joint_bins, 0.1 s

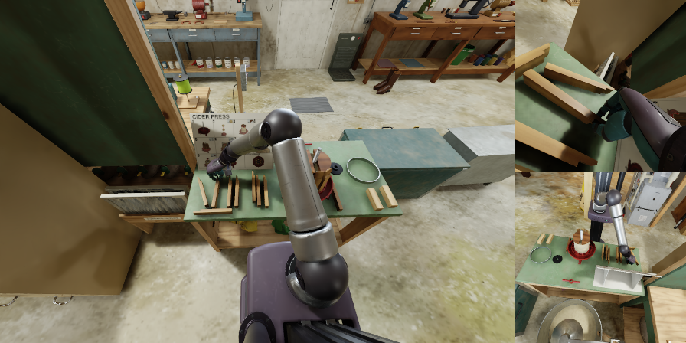R joints -15 60 16 81 40 32 -101, 521 345 24, -1 0 -100, 0 100 0, 0, tips 15 35 125, 16 56 126, 6 44 74, -10 40 66, -22 39 60. Torso joints 696. Base. Camera 16 153 772, 59 -2 -81, -3 -100 0

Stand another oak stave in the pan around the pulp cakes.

128 128 128 128 128 128 128 0 128 131 128 128 125 127 128 128 127 128 128 127 128 128 127 128 128 128 128
